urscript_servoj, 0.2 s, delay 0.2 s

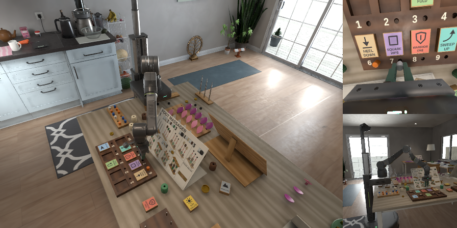R joints 28 67 58 0 55 62, 598 -362 70, 0 0 -100, -100 -1 0, 18. Torso joints 532. Base. Camera 1301 -629 1042, -63 42 -65, 53 84 3
servoj([0.4909, 1.1775, 1.0052, -0.0005, 0.9620, 1.0744])
rq_move(214)
set_torso([0.532])
set_base([0.000, 0.000, 0.0000])

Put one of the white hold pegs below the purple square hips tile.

servoj([0.4918, 1.1818, 1.0056, -0.0005, 0.9573, 1.0735])
rq_move(255)
